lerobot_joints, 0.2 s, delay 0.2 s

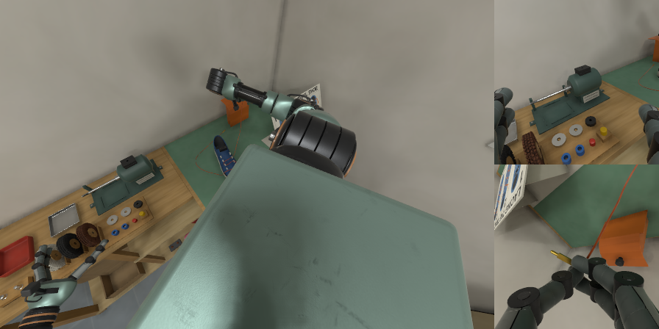R joints 5 59 97 12 -100 -40, 431 -677 1158, -1 -73 -69, 79 41 -44, 0, tips 0 -1 145, 12 3 147, -12 3 146. L joints 5 12 87 86 -53 -1, 589 133 1075, 62 -76 -19, -78 -59 -20, 126, tips 0 75 145, 12 -74 147, -12 -74 147. Torso joints 901. Base. Head -62 57. Camera 86 -63 1649, 25 -48 -84, -89 -46 0
{"right_j1.pos": 5.2, "right_j2.pos": 58.9, "right_j3.pos": 96.7, "right_j4.pos": 12.4, "right_j5.pos": -100.5, "right_j6.pos": -39.6, "right_grip.pos": 0, "right_thumb_x.pos": 0.0, "right_thumb_y.pos": -1.3, "right_thumb_z.pos": 145.4, "right_index_x.pos": 11.5, "right_index_y.pos": 2.9, "right_index_z.pos": 147.5, "right_middle_x.pos": -11.5, "right_middle_y.pos": 3.2, "right_middle_z.pos": 146.2, "left_j1.pos": 4.7, "left_j2.pos": 11.8, "left_j3.pos": 87.1, "left_j4.pos": 86.4, "left_j5.pos": -52.8, "left_j6.pos": -1.2, "left_grip.pos": 100, "left_thumb_x.pos": 0.0, "left_thumb_y.pos": 75.2, "left_thumb_z.pos": 145.4, "left_index_x.pos": 11.5, "left_index_y.pos": -74.1, "left_index_z.pos": 146.5, "left_middle_x.pos": -11.5, "left_middle_y.pos": -74.1, "left_middle_z.pos": 146.5, "t1.pos": 901.1, "forward.pos": 0.0, "left.pos": 0.0, "turn_left.pos": 0.0, "pan.pos": -62.4, "tilt.pos": 57.2}

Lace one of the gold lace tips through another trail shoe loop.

{"right_j1.pos": -0.3, "right_j2.pos": 48.5, "right_j3.pos": 92.4, "right_j4.pos": 5.8, "right_j5.pos": -102.6, "right_j6.pos": -9.4, "right_grip.pos": 0, "right_thumb_x.pos": 0.0, "right_thumb_y.pos": 16.7, "right_thumb_z.pos": 134.9, "right_index_x.pos": 11.5, "right_index_y.pos": -13.6, "right_index_z.pos": 139.0, "right_middle_x.pos": -11.5, "right_middle_y.pos": -10.6, "right_middle_z.pos": 139.7, "left_j1.pos": 4.7, "left_j2.pos": 11.8, "left_j3.pos": 87.0, "left_j4.pos": 86.5, "left_j5.pos": -52.8, "left_j6.pos": -1.2, "left_grip.pos": 100, "left_thumb_x.pos": 0.0, "left_thumb_y.pos": 75.2, "left_thumb_z.pos": 145.4, "left_index_x.pos": 11.5, "left_index_y.pos": -74.1, "left_index_z.pos": 146.5, "left_middle_x.pos": -11.5, "left_middle_y.pos": -74.1, "left_middle_z.pos": 146.5, "t1.pos": 901.2, "forward.pos": -0.1, "left.pos": -0.1, "turn_left.pos": 0.0, "pan.pos": -62.3, "tilt.pos": 57.2}
